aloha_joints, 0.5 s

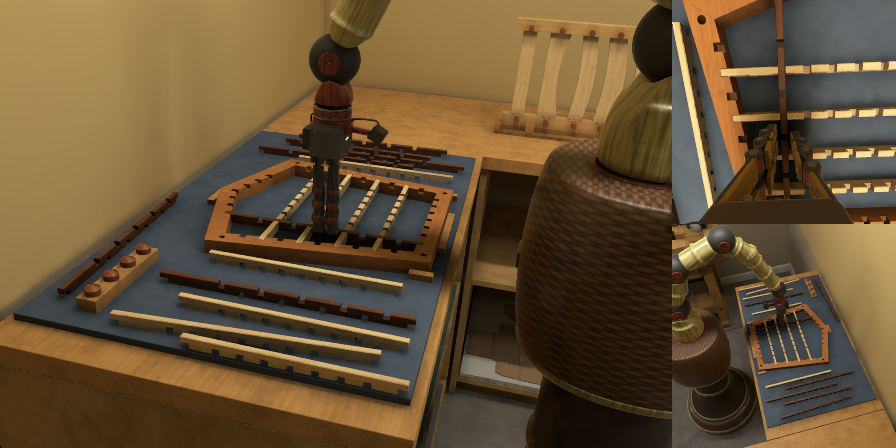R joints -8 19 40 96 1 25 3, 529 76 57, 0 1 -100, 7 -100 -1, 19. Torso joints 249. Base. Camera 181 1062 537, 29 -86 -42, -94 -34 4
[-0.147, 0.331, 0.692, 1.674, 0.015, 0.442, 0.060, 0.15, 0.249, 0.000, 0.000, 0.000]

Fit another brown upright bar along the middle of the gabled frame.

[-0.319, 0.337, 0.637, 1.624, 0.011, 0.542, 0.236, 0.15, 0.249, 0.000, 0.000, 0.000]
